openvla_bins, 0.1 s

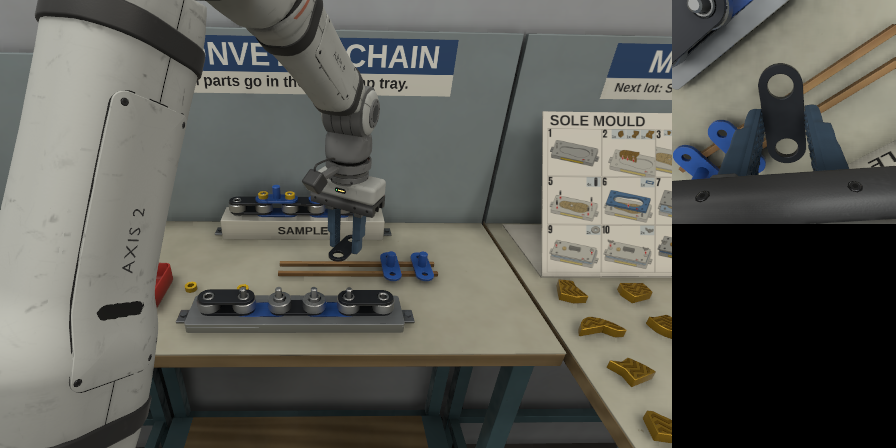R 17 31 705, -2 86 50, -87 -26 42, 31. Camera 457, 2 -87 -50

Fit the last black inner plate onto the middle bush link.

120 131 118 128 151 141 65
